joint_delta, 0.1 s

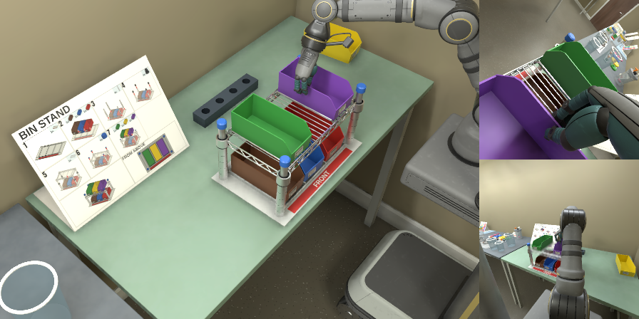R joints -17 30 9 72 24 70 -78, 475 261 234, 3 -14 -99, -10 99 -14, 0, tips 14 34 104, 20 44 105, 5 44 105. Torso joints 580. Base. Camera -101 1189 1146, 44 -50 -74, -75 -66 1

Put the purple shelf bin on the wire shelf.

R499499500502499500501500t500500500i499502500m500502500 B500500500
